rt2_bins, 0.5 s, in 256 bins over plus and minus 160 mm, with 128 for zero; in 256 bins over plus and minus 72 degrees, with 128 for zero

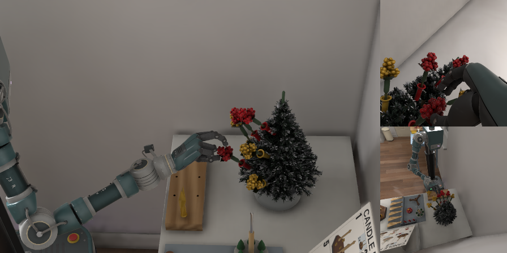R 668 -199 235, 91 2 -41, 40 17 90, 40, tips 15 19 124, 24 74 125, 7 74 125, -10 41 61, -21 40 56. Camera 466 -1380 1530, 7 70 -71, 98 -17 -6

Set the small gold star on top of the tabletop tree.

0 86 120 138 131 138 122 149 128 128 128 128 128 128 128 128 128 128 128 131 128 128 130
